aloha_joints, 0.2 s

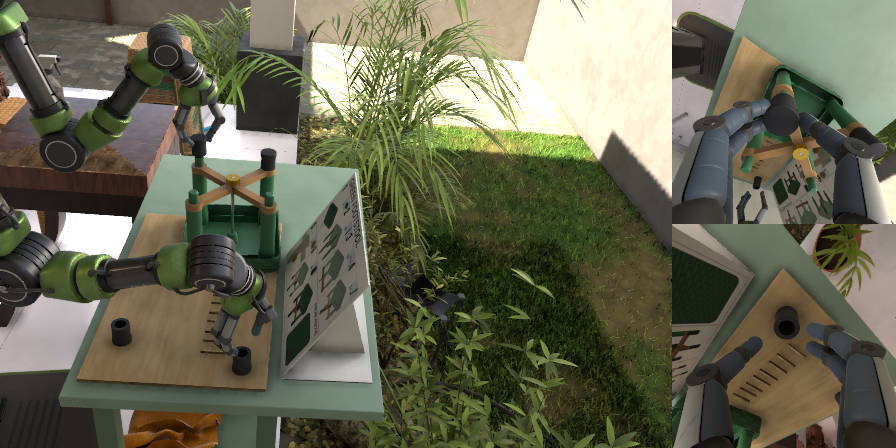R joints 18 13 98 34 -86 129, 573 -309 89, 1 3 -100, -78 -62 -2, 48, tips 0 -33 145, 12 32 146, -12 32 147. L joints -9 12 132 -18 -106 -164, 494 193 254, 0 0 -100, 95 31 0, 29, tips 0 22 144, 12 -23 146, -12 -24 147. Torso joints 642. Base. Camera 512 -1179 950, 20 81 -56, 98 -17 10
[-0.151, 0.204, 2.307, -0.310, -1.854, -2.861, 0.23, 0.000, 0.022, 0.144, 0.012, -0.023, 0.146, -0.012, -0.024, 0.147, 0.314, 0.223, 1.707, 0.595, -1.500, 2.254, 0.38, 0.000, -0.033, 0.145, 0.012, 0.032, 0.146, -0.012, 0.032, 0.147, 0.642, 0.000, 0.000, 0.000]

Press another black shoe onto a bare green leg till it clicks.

[-0.152, 0.204, 2.306, -0.310, -1.853, -2.861, 0.11, 0.000, -0.005, 0.131, 0.012, 0.002, 0.136, -0.012, 0.003, 0.137, 0.310, 0.219, 1.707, 0.572, -1.496, 2.248, 0.38, 0.000, -0.033, 0.145, 0.012, 0.032, 0.147, -0.012, 0.032, 0.147, 0.642, 0.000, 0.000, 0.000]
